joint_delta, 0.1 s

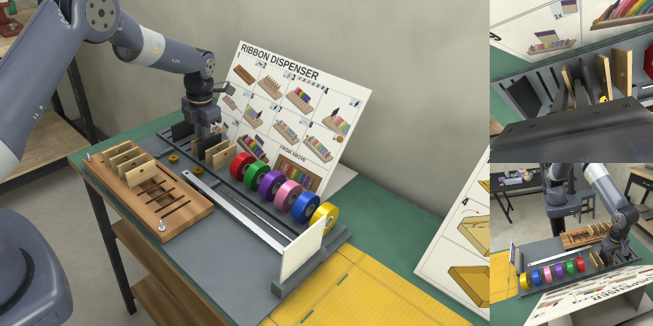R joints -13 63 56 0 61 14, 634 136 53, 0 -1 -100, 0 -100 1, 16. Torso joints 539. Base. Camera 121 -549 637, 55 56 -61, 72 -70 1

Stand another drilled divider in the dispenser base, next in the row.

R500500499500501501484 B500500500
